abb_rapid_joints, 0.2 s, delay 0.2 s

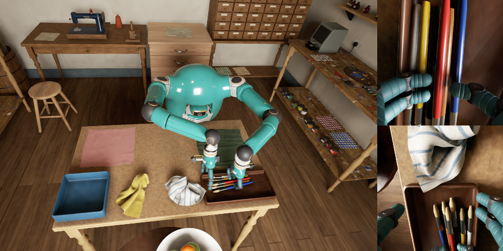R joints 128 42 -88 79 -86 79 65, 618 -34 90, 24 0 -97, -97 1 -24, 101, tips 0 -59 145, 12 58 146, -12 58 146. L joints 113 47 -77 73 -86 87 59, 610 113 20, 0 -1 -100, 99 14 0, 22, tips 0 20 129, 12 -18 130, -12 -20 131. Torso joints 371. Base. Camera 1189 -264 1000, -71 14 -69, 13 99 7
T_ROB_R: MoveAbsJ [127.9,42.5,-87.8,78.7,-86.5,79.3,64.6], vmax, fine, tool0;
T_ROB_R: g_MoveTo 100.6;
T_ROB_R: Set_thumb [0.0,-59.5,145.4];
T_ROB_R: Set_index [11.5,58.2,146.4];
T_ROB_R: Set_middle [-11.5,58.2,146.5];
T_ROB_L: MoveAbsJ [113.0,47.0,-77.4,73.2,-86.0,87.0,58.8], vmax, fine, tool0;
T_ROB_L: g_MoveTo 22.3;
T_ROB_L: Set_thumb [0.0,20.5,129.4];
T_ROB_L: Set_index [11.5,-18.2,129.9];
T_ROB_L: Set_middle [-11.5,-19.7,130.5];
Set_torso [371.2];
Set_base [0.0,0.0,0.0];

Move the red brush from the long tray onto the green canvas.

T_ROB_R: MoveAbsJ [127.9,42.4,-87.8,78.7,-86.4,79.3,64.5], vmax, fine, tool0;
T_ROB_R: g_MoveTo 100.4;
T_ROB_R: Set_thumb [0.0,-59.1,145.1];
T_ROB_R: Set_index [11.5,57.6,146.1];
T_ROB_R: Set_middle [-11.5,57.6,146.1];
T_ROB_L: MoveAbsJ [112.9,47.3,-77.5,74.0,-86.1,86.7,59.2], vmax, fine, tool0;
T_ROB_L: g_MoveTo 9.0;
T_ROB_L: Set_thumb [0.0,13.8,129.4];
T_ROB_L: Set_index [11.5,-10.7,130.3];
T_ROB_L: Set_middle [-11.5,-11.1,130.5];
